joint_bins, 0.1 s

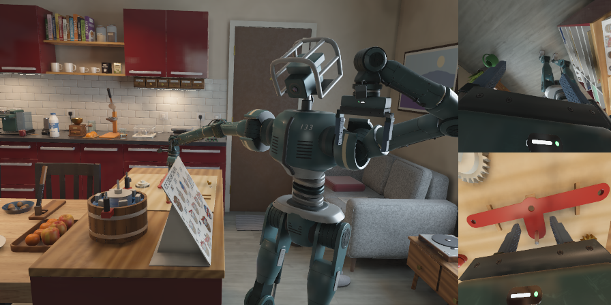R joints 103 110 -126 41 -72 63 -25, 61 -823 44, 9 -11 -99, -72 -69 1, 60. L joints 155 67 -117 108 -56 115 -137, 323 339 424, 0 0 -100, 0 -100 0, 110. Torso joints 479. Base. Camera 1183 675 564, -72 -67 -20, -69 73 3

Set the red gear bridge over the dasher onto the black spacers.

134 127 120 125 130 126 126 139 128 128 128 128 128 128 128 255 128 128 128 128
